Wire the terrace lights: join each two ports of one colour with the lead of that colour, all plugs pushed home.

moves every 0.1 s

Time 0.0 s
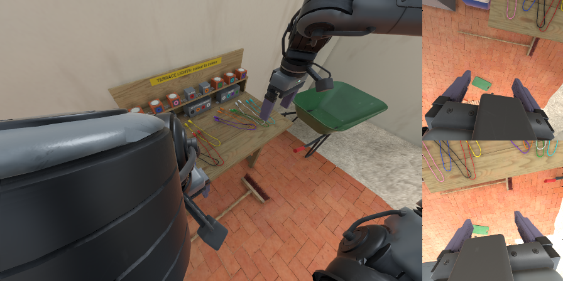C553 R553579339500600500581500558094e603507283 L485586269500600500581501559094e445498202

hold
R500497500 L500498500
R500491500e500491500 L500491500e500491500
R500483500e501483500 L500483500e500482500
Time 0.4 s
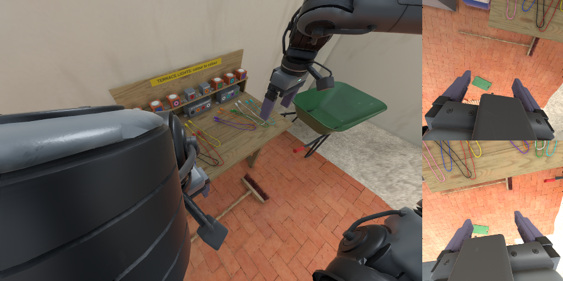C553 R553579339500600500581500558094e603508283 L485586269500600500581501559094e445499201

R500477500e500478500 L500477501e500478499
R500475500e498478498 L500475500e501479498
R500477500e498478498 L500477500e501480498
R500480500e499480500 L500480500e500480500
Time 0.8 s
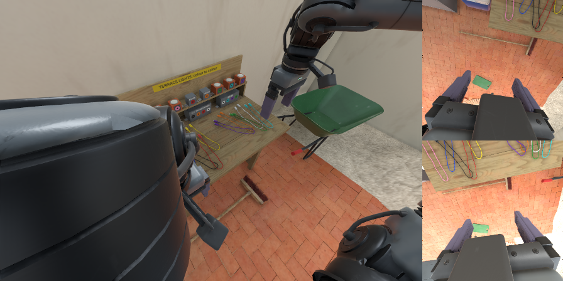C553 R553577339500600500581500558094e603508282 L485584269500600500581501559094e445498201

R500481500e500480501 L500481500e500480501
R500481500e501480501 L500481500e499480501
R500485500e502482502 L500485500e499481503
R500493500e503489503 L500493500e499488503
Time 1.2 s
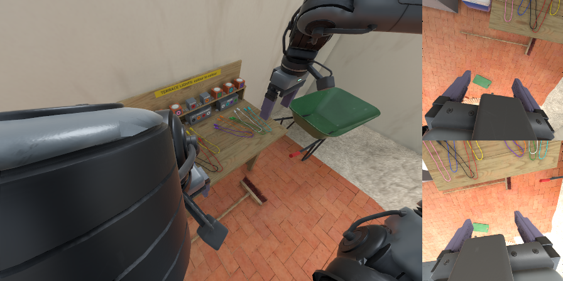C553 R553579339500600500581500558094e603508283 L485586269500600500581501559094e445498201

L500499500
hold
hold
hold
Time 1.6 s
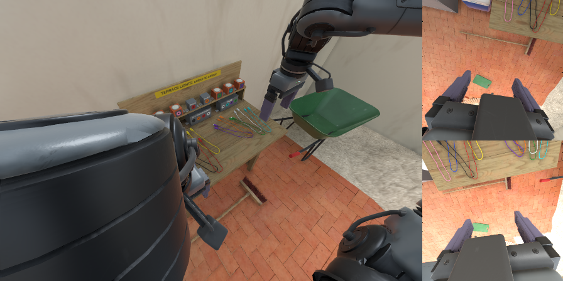C553 R553580339500600500581500558094e604508283 L485586269500600500581501559094e445498202

L493499495500499500500
L485498489500497500500
L475497482500494500500
L466496476500492500500
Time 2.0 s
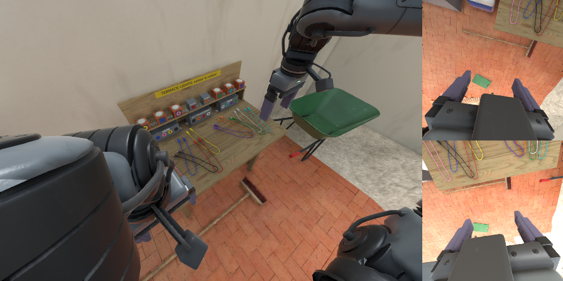C553 R553580339500600500581500558094e604508283 L477586263500600500577500564094e440497196

L461495472500491500500
L459495471500491500500e471506466
L458496471500491500500e465513470
L458496470499491500500e464517472
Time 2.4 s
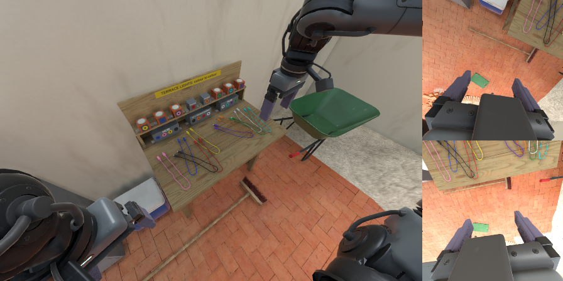C553 R553580339500600500581500558094e604508283 L459584250501600500567499574094e426500181

L458495470499491501500e467520472
L458495471500491501500e474518469
L460496472500491501500e484513467
L464496475499492501500e490509469
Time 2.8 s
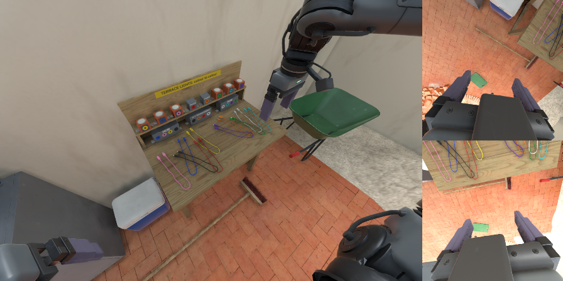C553 R553579339500600500581500558094e604507283 L441582237500600500557500582094e414508167

L474497481499494500500
L483497488500496500500
L491498494500498501500
hold
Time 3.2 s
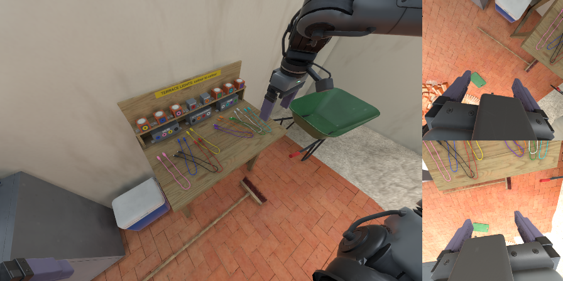C553 R553580339500600500581500558094e604508283 L435581233500600500552499585094e411511160

hold
L500500501
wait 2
L500500501
hold
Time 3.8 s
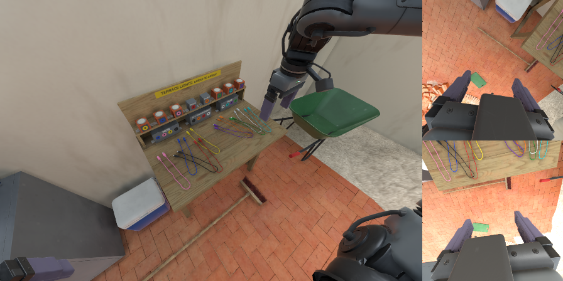C553 R553580339500600500581500558094e604507283 L435581233500600500552500585094e411511160

hold
hold
R500500501
R499501502500499501500
R497503505500497502500
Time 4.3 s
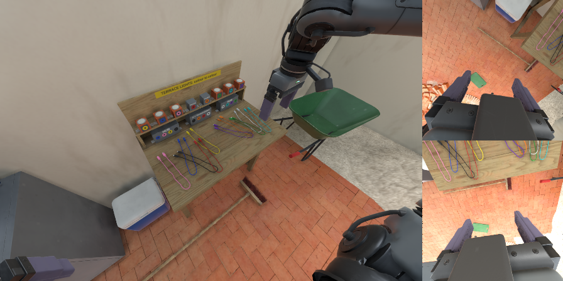C553 R552580340499600500581501559094e604508283 L435581233500600500552500585094e411511160

R496506509501496503500e505510510
R495508513502495505500e509515514
R494510517502493506500e510518517
R494512521502492507500e511522519
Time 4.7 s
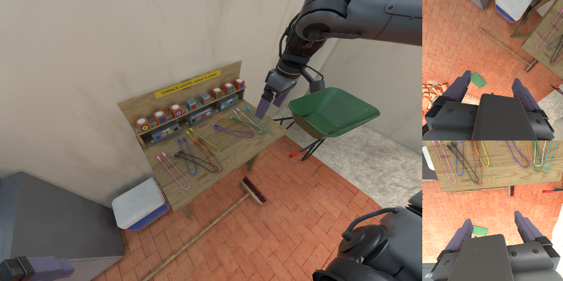C553 R550584346491600502574505567094e607513289 L435581233500600500552500585094e411511160

R494516523503492508500e514527520
R496518526504493509500e516531520
R499520529504493510500e517535519
R502523531505494511500e519540517
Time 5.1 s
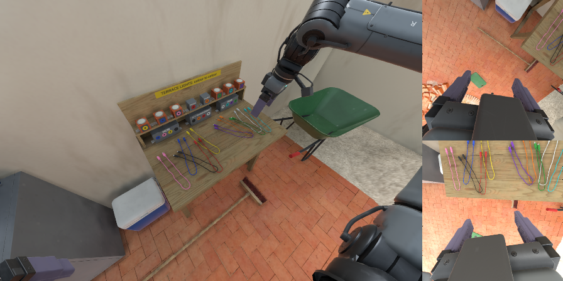C553 R549592358477597505565512575094e613527298 L435581233500600500552500585094e411511160

R507525532506496511500e520544515
R514528533506498510500e521547511
R522533534507500509500e521548507
R529537532507502508500e522551502
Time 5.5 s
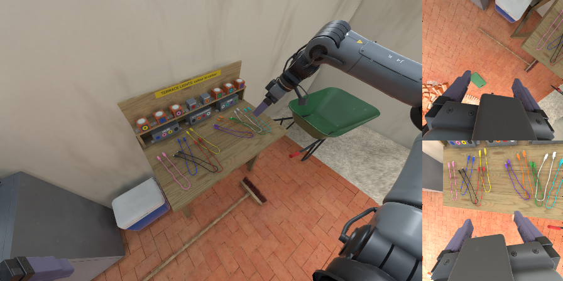C553 R556605373462592514561514578094e622547303 L435581233500600500552500585094e412511160

R538541529506504506500e522552497
R547545525506506504500e521552492
R554549520505508502500
R560551513504509500500
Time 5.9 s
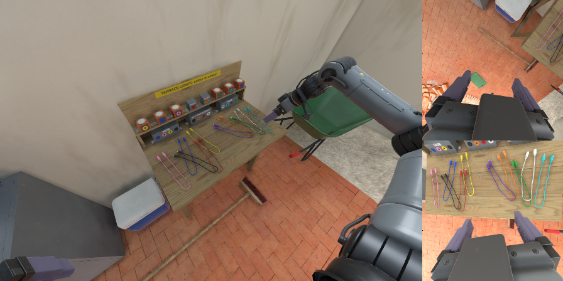C553 R578626383459588524568511572094e631569299 L435581233500600500552500585094e411511160

R565552506503509498500e517545478
R568553497502510497500e517539475
R569552489501511496500e516535472
R567548483500510495500e513531472
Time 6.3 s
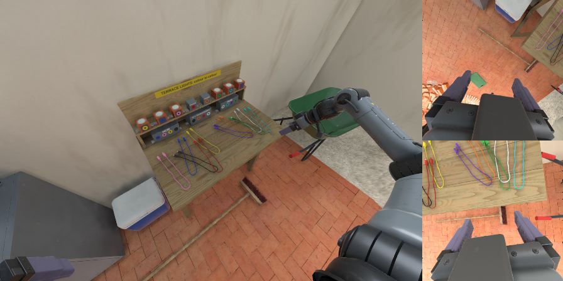C553 R608649381468589532579507561094e639587288 L435581233500600500552500585094e411511160

R563544479499509494500e511525473
R558540476498508494500
R551534474497508495500
R543528475497507495500
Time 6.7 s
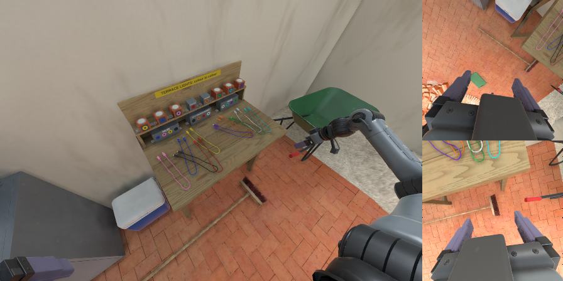C553 R632666370479592532586502551094e643596277 L435581233500600500552500585094e411511160

R534521478498505496500
R524515483498503497500
R515509490499502498500
R506504496
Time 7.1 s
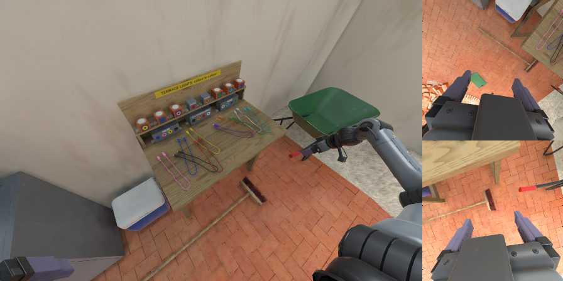C553 R642671364484594531588500547094e644599271 L435581233500600500552500585094e411511160

R501501499
hold
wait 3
B501500500
B506500500
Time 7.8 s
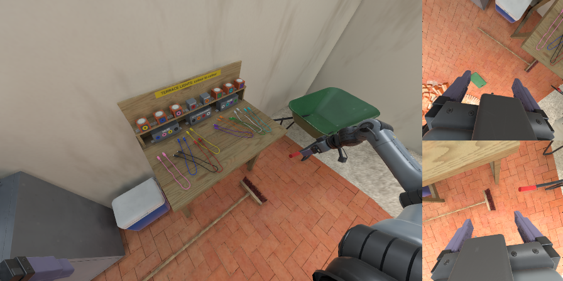C553 R642672364484594531588500547094e644599271 L435581233500600500552500585094e411511160

B514500501
B523500501
B531500502
B539500502
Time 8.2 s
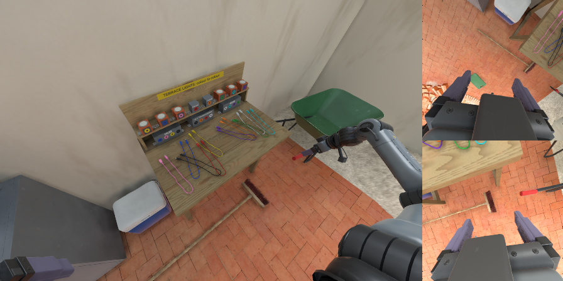C553 R642672364484594531588500547094e644599271 L435581233500600500552500585094e411511160

B546500502
B553500503
B558500503
B562499503
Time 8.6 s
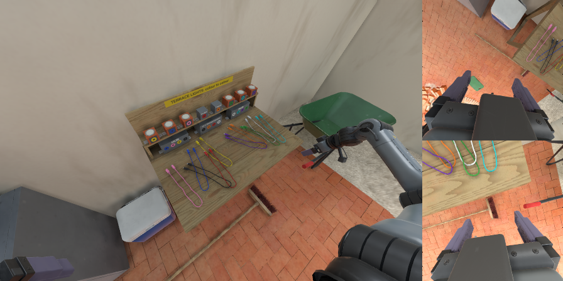C553 R642672364484594531588500547094e644599271 L435581233500600500552500585094e411511160

B565499504
B567500504
B568500504
B568500503
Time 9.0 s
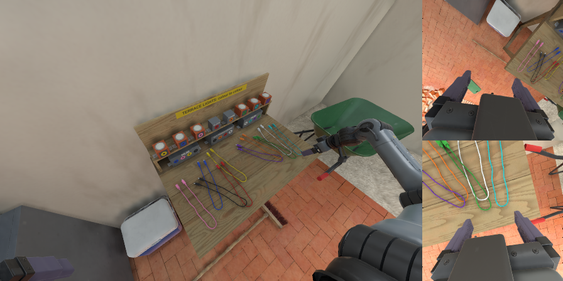C553 R642672364484594531588500547094e644599271 L435581233500600500552500585094e412511160

L500500500 B567500503
B565500503
B562500504
B557500503
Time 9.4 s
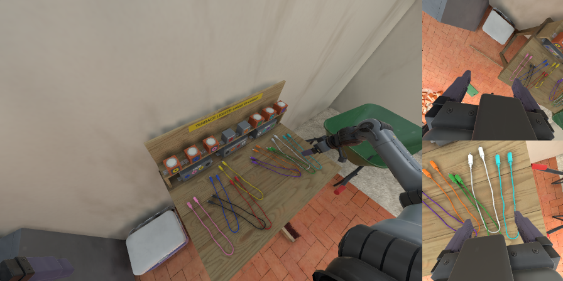C553 R642672364484594531588500547094e644599270 L435581233500600500552500585094e412511160

B551499503
B545499502
B539500502
B531500502
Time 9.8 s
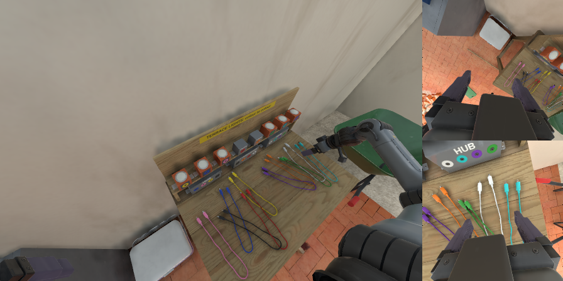C553 R642671364484594531588500547094e644599270 L435581233500600500552500585094e412511160

R500501498499500500500 B522500502
B514500501
hold
hold
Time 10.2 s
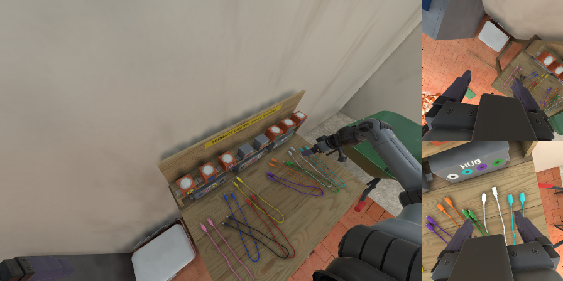C553 R642672364484594530588500547094e644599271 L435581233500600500552500585094e412511160

hold
hold
hold
hold
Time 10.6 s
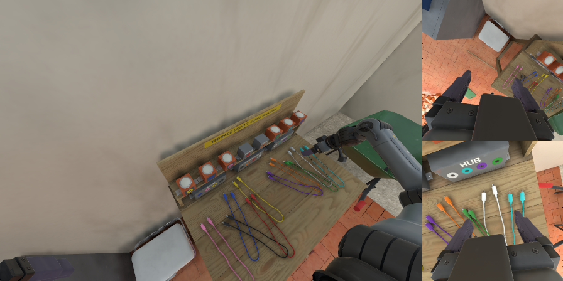C553 R642672364484594530588500547094e644599271 L435581233500600500552500585094e412511160

hold
R496501499500497500460
R492503497501494501460
R486505494501490501460
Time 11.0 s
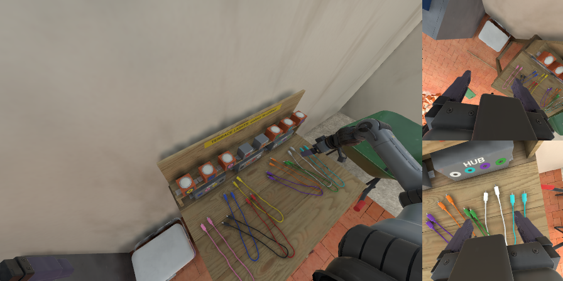C553 R641672363482594530586500550094e644599271 L435581233500600500552500585094e411511160

R481507492501487501500
R478508492502485501460
R477508492502483502460
R478508491501484502468
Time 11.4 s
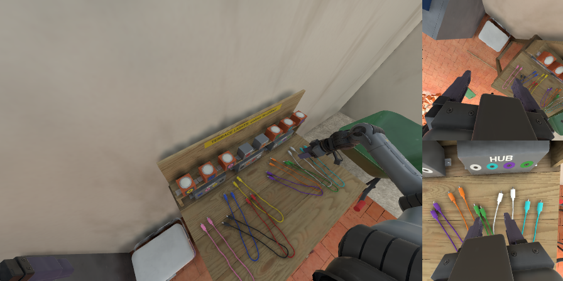C553 R631676359474593527572500569042e644601269 L435581233500600500552500585094e412511160

R480507492501486501500
R485506494501489501500
R491504496501493501500
R496501499
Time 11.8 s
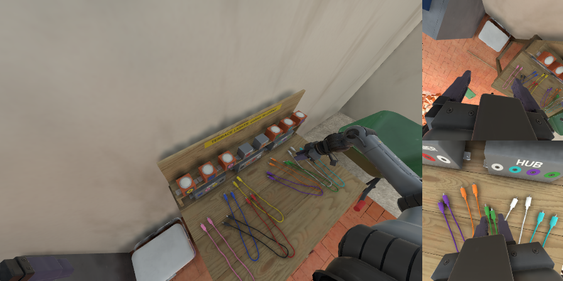C553 R624678357468592523559500581025e644602269 L435581233500600500552500585094e412511160

hold
hold
R505506498500499500487
R509513496500498500500
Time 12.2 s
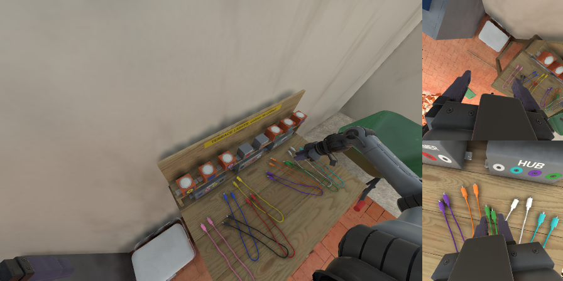C553 R624678357468592523559500581025e644602269 L435581233500600500552500585094e412511160

R511521494500497500500
R511526495500497500500
R508525497
R503522499
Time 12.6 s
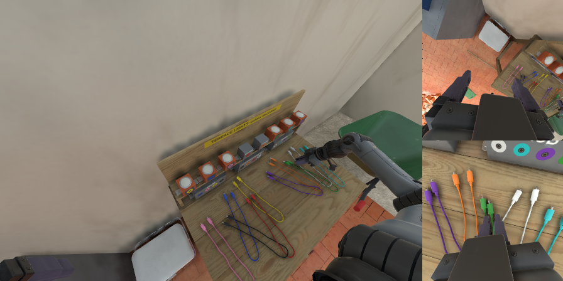C553 R629689354467592522555500583012e643603270 L435581233500600500552500585094e411511160

R500518500
R500513500500500500521
R500506500
hold
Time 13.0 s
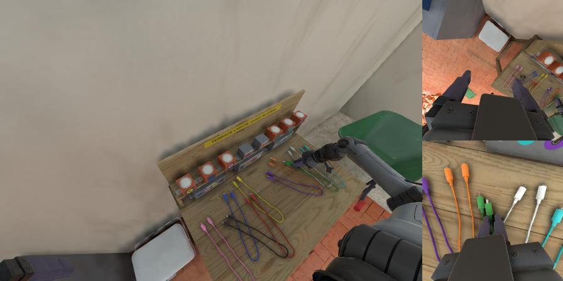C553 R629695355467592522555500583016e642605271 L435581233500600500552500585094e411511160

R500502499
hold
hold
R500501500
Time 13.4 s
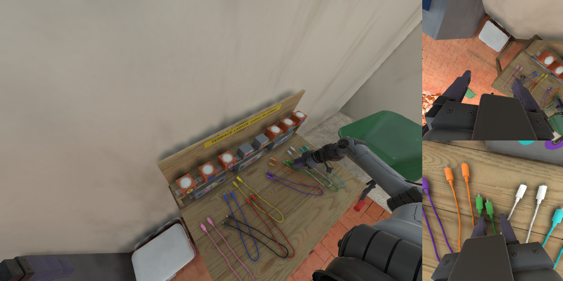C553 R629695354467592522555500583032e642605271 L435581233500600500552500585094e411511160

R497501501
R493501502
R490501503
R490500504
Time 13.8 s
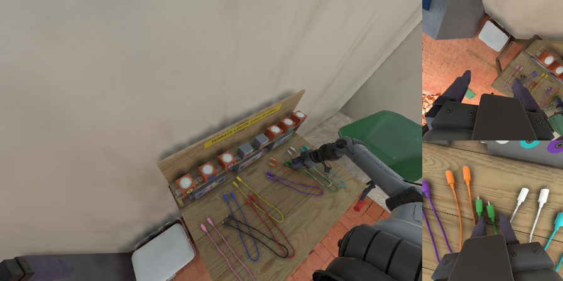C553 R626695355467592522555500583033e641605271 L435581233500600500552500585094e412511160

R492501504
R493501505
hold
R498500501500500500467
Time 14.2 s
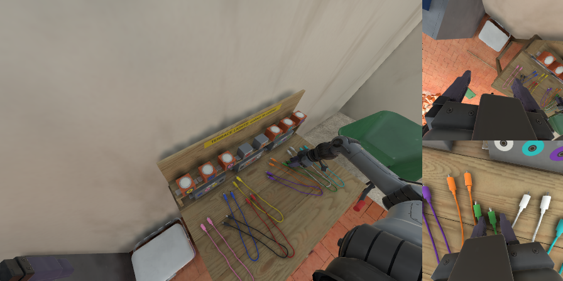C553 R624696357467592522555500583033e641606273 L435581233500600500552500585094e411511160

hold
hold
hold
hold
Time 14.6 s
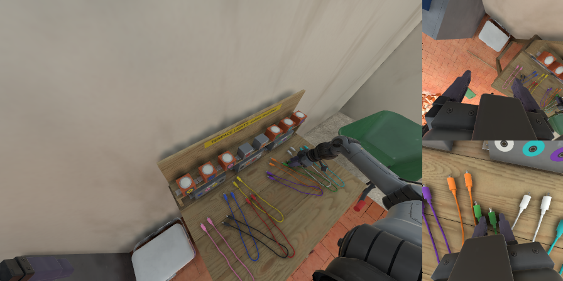C553 R623696357467592522555500583022e641606273 L435581233500600500552500585094e411511160

hold
hold
hold
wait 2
R500492500
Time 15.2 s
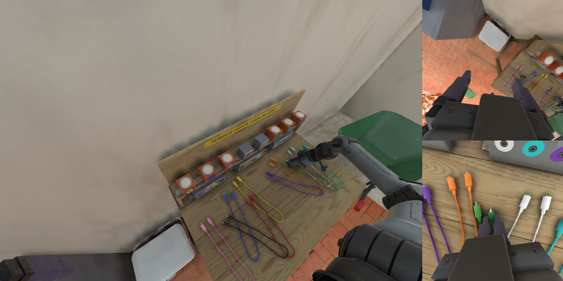C553 R623695357467592522555500583012e641606273 L435581233500600500552500585094e412511160

R500483501
R502472504501502499500
R504463509502504498500
R509461517504508496500
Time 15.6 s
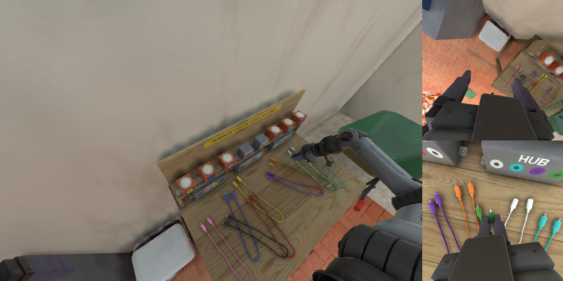C553 R625682360470592526559497580012e643603271 L435581233500600500552500585094e411511160

R515464527505512495500
R519477537506514494500
R522491544506514494500
R523503545506514494500e492488526
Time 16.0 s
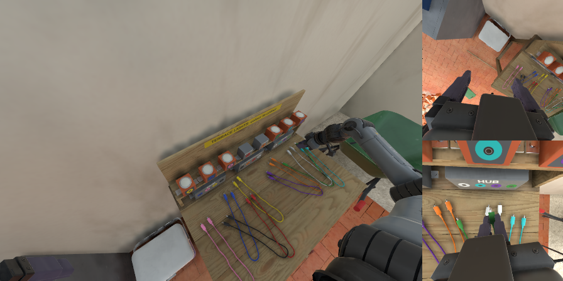C553 R634674376485591538574485566012e642599276 L435581233500600500552500585094e412511160

R522512542506513494500
R516521532505510495500
R509526522504507496500
R503523513503504497500
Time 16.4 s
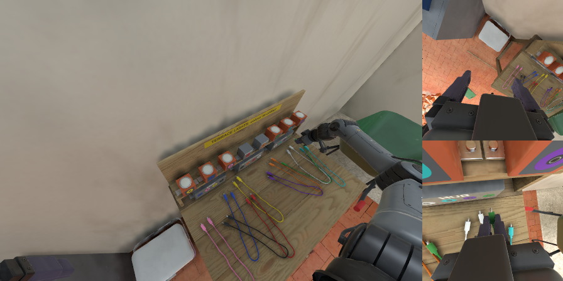C553 R640683389496589545581476554012e637597286 L435581233500600500552500585094e412511160

R499517506
R499510502500500500500
hold
hold
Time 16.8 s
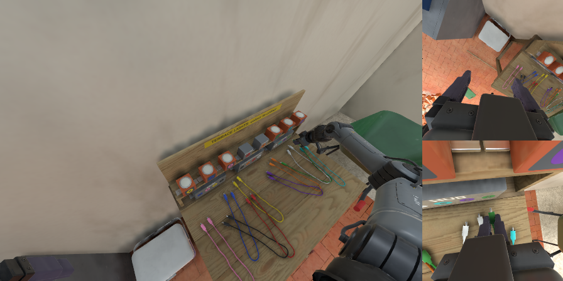C553 R639686390497589546581475553012e635600288 L435581233500600500552500585094e412511160

hold
R497501504
R494501508
R493500510
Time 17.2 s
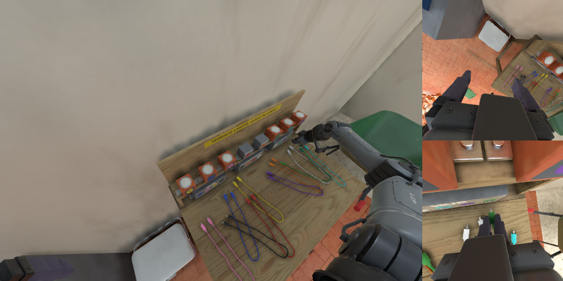C553 R638686392497589546581475553012e634600290 L435581233500600500552500585094e411511160

R494500509
R495500508
R494499508
R494499509
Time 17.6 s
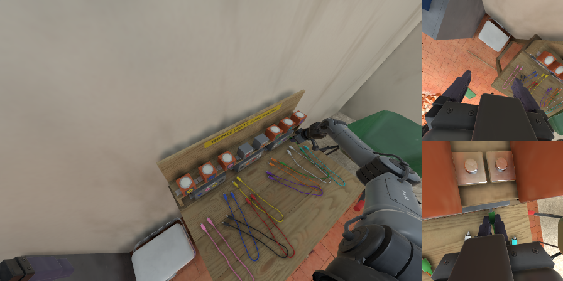C553 R635686396497589545581475553012e630601293 L435581233500600500552500585094e411511160

R493499510
R491498512
R488497516
R487496518
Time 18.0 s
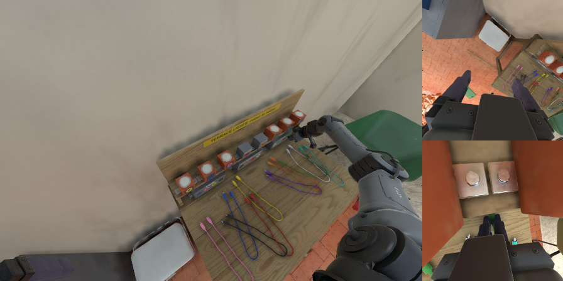C553 R634686398499590543581475554013e626602297 L435581233500600500552500585094e411511161

R487495517
R487495517
R488495516
R492497511
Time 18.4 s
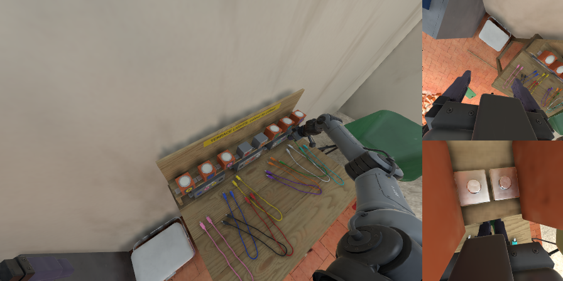C553 R634686398500591542581475553012e625603299 L435581233500600500552500585094e411511161

R496498506
R498499502
R499500500
R499500500
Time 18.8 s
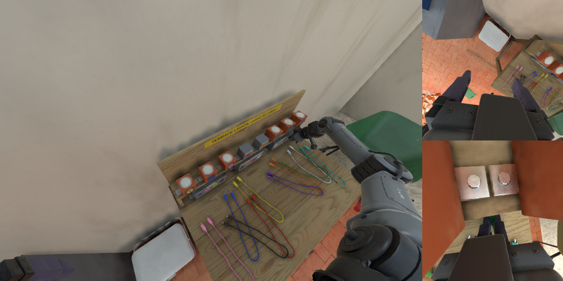C553 R635686397498589545581475553012e628602296 L435581233500600500552500585094e411511160

hold
hold
R499499500500499501513
hold
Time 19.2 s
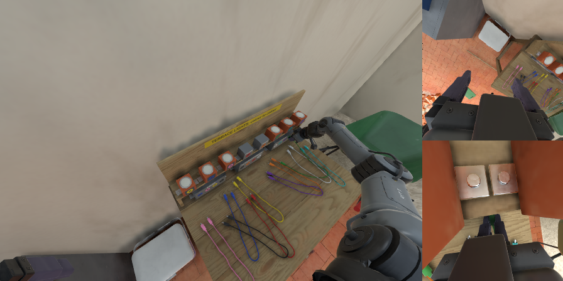C553 R634686398497589545581476554012e628602295 L435581233500600500552500585094e411511160

R499499500501500500500
hold
hold
hold
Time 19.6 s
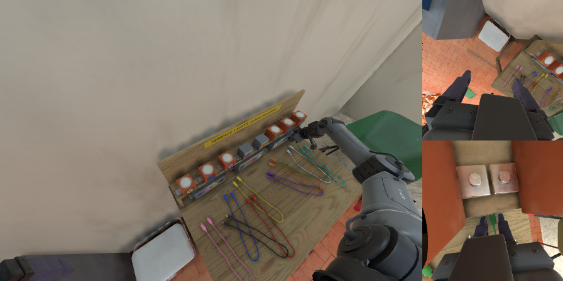C553 R634686398497589546581475553025e629602295 L435581233500600500552500585094e411511160

R501497498
R502490493
R500486486499502502500
R496485479497506505500e516495481
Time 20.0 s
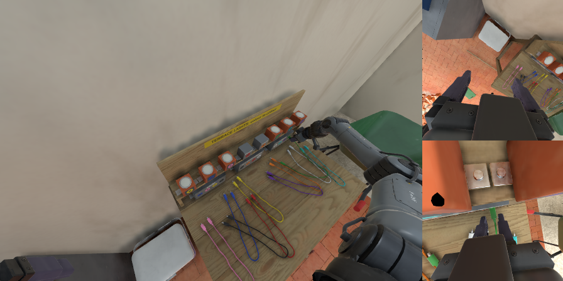C553 R634682393497589545583477552025e633599292 L435581233500600500552500585094e411511160

R492488475496510507500
R490494473496512509500
R490497474496513510500
R491498476496513510500
